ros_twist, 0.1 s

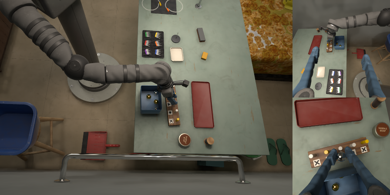R 761 -67 92, 44 11 -89, 54 -82 17, 22. L 420 96 458, 51 -57 -65, -84 -51 -21, 124. Camera 762 -453 1022, -13 31 -94, 82 57 8

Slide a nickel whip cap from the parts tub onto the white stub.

right_twist: {linear: {x: 0.034, y: 0.016, z: -0.003}, angular: {x: 0.00, y: 0.00, z: 0.00}}
right_gripper: {position: 0.013}
left_twist: {linear: {x: 0.000, y: 0.000, z: 0.000}, angular: {x: 0.00, y: 0.00, z: 0.00}}
left_gripper: {position: 0.124}
